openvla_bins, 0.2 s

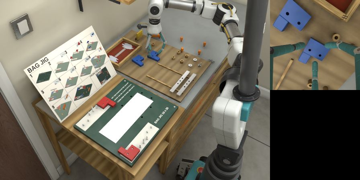R 105 -224 1512, 1 68 73, 58 -60 55, 54, tips 0 -33 200, 29 17 199, -29 17 199. Base. Camera 1004, -1 -68 -73

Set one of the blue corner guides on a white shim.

128 134 133 128 128 128 79 128 128 128 128 128 128 128 128 128 128 128 128
